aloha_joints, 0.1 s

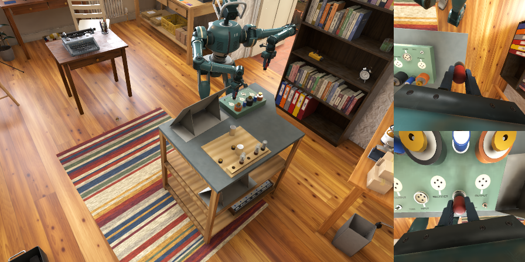R joints 82 15 -87 82 -98 90 -149, 488 -23 98, 0 0 -100, 59 -81 0, 25. L joints 135 71 -120 132 -71 91 72, 317 276 228, -1 1 -100, -26 97 1, 25. Torso joints 356. Base. Camera 1977 -727 1282, -68 19 -70, 22 97 5
[2.349, 1.240, -2.092, 2.302, -1.246, 1.591, 1.264, 0.23, 1.432, 0.263, -1.520, 1.428, -1.703, 1.570, -2.606, 0.23, 0.356, 0.000, 0.000, 0.000]

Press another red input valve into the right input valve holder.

[2.348, 1.239, -2.092, 2.301, -1.245, 1.590, 1.263, 0.16, 1.424, 0.264, -1.526, 1.424, -1.710, 1.561, -2.610, 0.15, 0.356, 0.000, 0.000, 0.000]
